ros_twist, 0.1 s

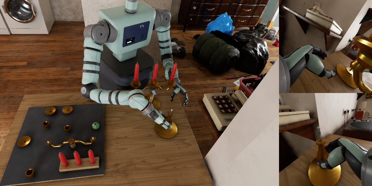R 582 -146 71, 22 72 -66, 96 -29 0, 31, tips 12 17 104, 17 61 105, 3 60 105. L 515 -3 66, 45 -84 -30, -88 -47 0, 52, tips 13 -7 105, 18 -72 105, 4 -72 105. Base. Camera 884 -623 790, -53 47 -71, 61 79 7

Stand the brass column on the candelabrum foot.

right_twist: {linear: {x: 0.000, y: 0.002, z: -0.050}, angular: {x: 0.00, y: 0.00, z: 0.00}}
right_gripper: {position: 0.016}
right_thumb: {thumb_x: 0.000, thumb_y: 0.000, thumb_z: 0.000}
right_index: {index_x: 0.000, index_y: 0.000, index_z: 0.000}
right_middle: {middle_x: 0.000, middle_y: 0.000, middle_z: 0.000}
left_twist: {linear: {x: 0.000, y: 0.000, z: 0.000}, angular: {x: 0.00, y: 0.00, z: 0.00}}
left_gripper: {position: 0.052}
left_thumb: {thumb_x: 0.000, thumb_y: 0.000, thumb_z: 0.000}
left_index: {index_x: 0.000, index_y: 0.000, index_z: 0.000}
left_middle: {middle_x: 0.000, middle_y: 0.000, middle_z: 0.000}
cmd_vel: {linear: {x: 0.000, y: 0.000}, angular: {z: 0.00}}
